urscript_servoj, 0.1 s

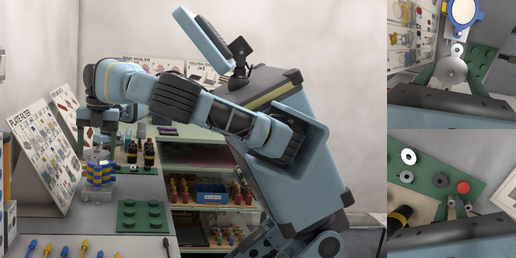R joints 115 50 -88 96 -95 88 -81, 546 -284 17, 0 0 -100, 79 61 0, 17. L joints 142 24 -100 85 -71 91 -31, 556 112 178, 0 0 -100, -100 1 0, 75. Torso joints 335. Base. Camera 467 1206 484, -16 -97 -20, -99 14 9
servoj([2.0126, 0.8663, -1.5344, 1.6814, -1.6549, 1.5279, -1.4110]) # right
rq_move(216) # right
servoj([2.4870, 0.4191, -1.7422, 1.4786, -1.2443, 1.5825, -0.5438]) # left
rq_move(80) # left
set_torso([0.335])
set_base([0.000, 0.000, 0.0000])

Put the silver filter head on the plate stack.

servoj([2.0130, 0.8673, -1.5353, 1.6824, -1.6551, 1.5287, -1.4106]) # right
rq_move(234) # right
servoj([2.5200, 0.3027, -1.7148, 1.4118, -1.2017, 1.6063, -0.4885]) # left
rq_move(104) # left
set_torso([0.334])
